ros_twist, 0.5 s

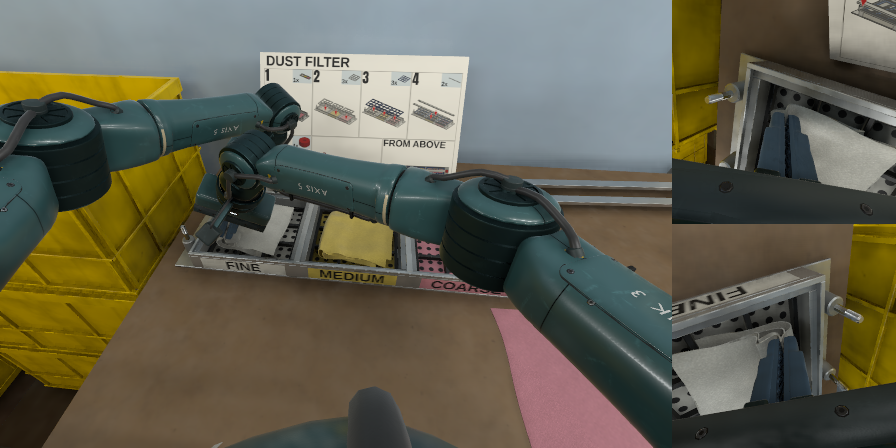R 513 246 54, 22 44 -87, -9 90 43, 3. L 610 242 54, 1 43 -90, -3 -90 -43, 2. Base. Head 6 43. Camera 112 8 465, 73 7 -68, 10 -100 0

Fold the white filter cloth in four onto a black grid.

right_twist: {linear: {x: 0.001, y: 0.014, z: -0.020}, angular: {x: 0.02, y: 0.00, z: 0.00}}
right_gripper: {position: 0.000}
left_twist: {linear: {x: 0.002, y: 0.013, z: -0.020}, angular: {x: 0.03, y: 0.01, z: 0.00}}
left_gripper: {position: 0.001}
cmd_vel: {linear: {x: 0.000, y: 0.000}, angular: {z: 0.000}}
head: {pan: 0.00, tilt: 0.00}
